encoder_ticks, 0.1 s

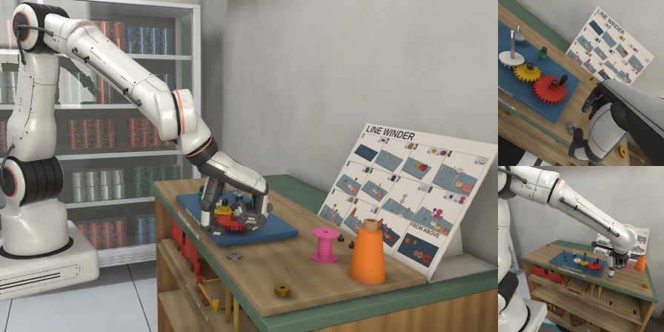R joints 66 8 111 28 56 -97, 383 -423 61, 0 2 -100, 98 -17 0, 26, tips 23 33 154, 23 100 157, 9 62 105, -14 57 94, -31 55 84. Torso joints 290. Base. Camera -91 -1173 389, 55 81 -20, 83 -56 2
2801,2136,3312,2367,2686,949,26,23,33,154,23,100,157,9,62,105,-14,57,94,-31,55,84,290,0,0,2048

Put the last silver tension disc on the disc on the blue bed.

2805,2147,3330,2397,2645,933,26,23,33,154,23,100,156,8,62,105,-14,57,94,-30,55,84,290,0,0,2048
